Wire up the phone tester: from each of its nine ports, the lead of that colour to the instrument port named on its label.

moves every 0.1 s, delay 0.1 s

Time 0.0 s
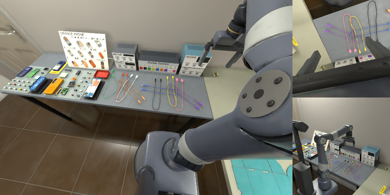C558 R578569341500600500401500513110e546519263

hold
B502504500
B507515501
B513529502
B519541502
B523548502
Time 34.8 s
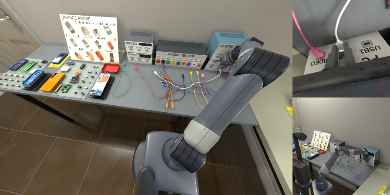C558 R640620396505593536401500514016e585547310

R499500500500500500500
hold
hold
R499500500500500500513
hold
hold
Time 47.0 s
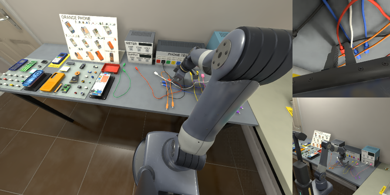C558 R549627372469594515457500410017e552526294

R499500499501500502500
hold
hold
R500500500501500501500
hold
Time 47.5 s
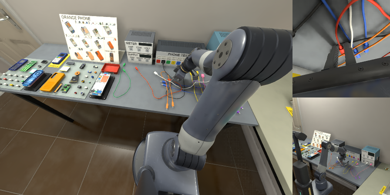C558 R548627372467593516457500410017e552526294

hold
R500500500500500501500
R500501500501500502500
hold
hold
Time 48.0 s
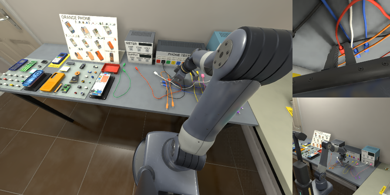C558 R548627372464592517457500410017e553527294

R500500500500500501500
hold
R500501500501500501500
hold
R500500499501500501500
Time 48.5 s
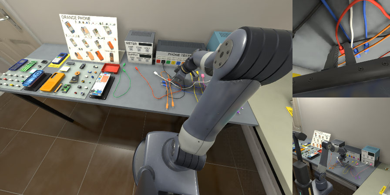C558 R548628372463591518457500410017e553527294

hold
R500501500
hold
R500501500500500501483
hold
hold
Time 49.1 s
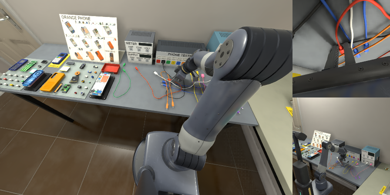C558 R548628372462591518457500410012e554527295

hold
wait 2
R501500500500500498500
R502499499499500496500
R503498498498500494500
R504497498497500493500
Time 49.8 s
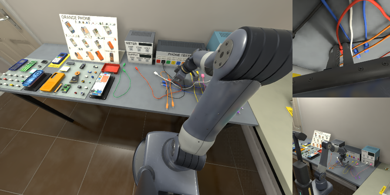C558 R549627372465592517457500410010e553527294

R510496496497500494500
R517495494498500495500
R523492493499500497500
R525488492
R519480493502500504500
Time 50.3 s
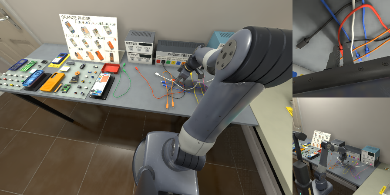C558 R557624369473595513457500410010e553526292

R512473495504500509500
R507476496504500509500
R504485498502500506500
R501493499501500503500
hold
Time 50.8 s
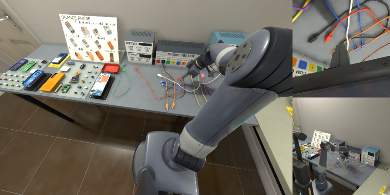C558 R562614367462591518457500410000e556524287

hold
hold
R500500500500502500529
R501499500500504500500
R502499501500508500500
R502500502500512500500
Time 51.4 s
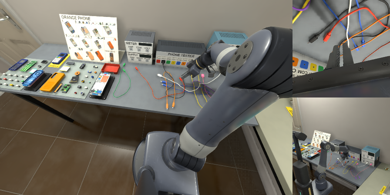C558 R562614367463591520453500412015e555524286

R502500503500515500500
R502499503500516500500
R503499503501517500500
R503500503501517500500
R503500503500517500500
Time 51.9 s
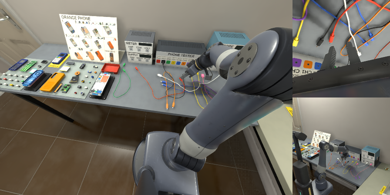C558 R563614369470590530430500429029e554523283

R503500503500517500500
R503499503500516499500
R502499503500516499500
R502499503500517500500
R503499503500517500500
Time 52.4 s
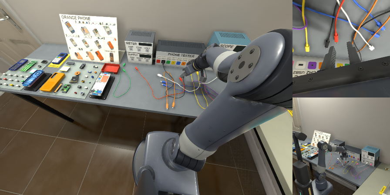C558 R565614371481591538411500454029e552522279

R503500503500515500500
R502500502500513500500
R502500501500510500500
R501499501501506500500
hold
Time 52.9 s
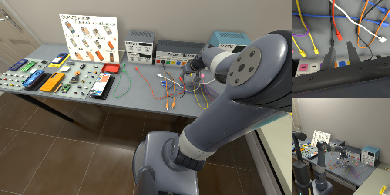C558 R566614372490591541403500477029e550521277

hold
R501500500
hold
R501501500500500500488
R500506502
R500513504499498500500
R500520506499497500500
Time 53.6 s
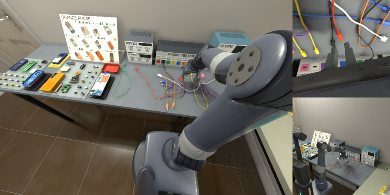C558 R566615373491590542402500478017e550521278

R500523507500498500500
R499522506
R499518504500499500500
R500512502
R500506501
